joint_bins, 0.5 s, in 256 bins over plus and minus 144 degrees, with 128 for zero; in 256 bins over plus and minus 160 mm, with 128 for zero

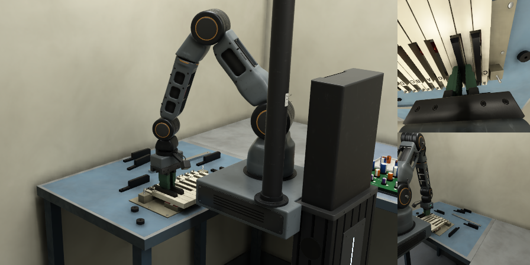R joints -25 31 132 0 18 25, 353 136 53, -1 -1 -100, 0 100 -1, 11. Torso joints 589. Base. Camera -786 1279 735, 63 -71 -30, -75 -67 2

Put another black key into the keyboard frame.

128 128 128 127 127 129 71 128 128 128 128
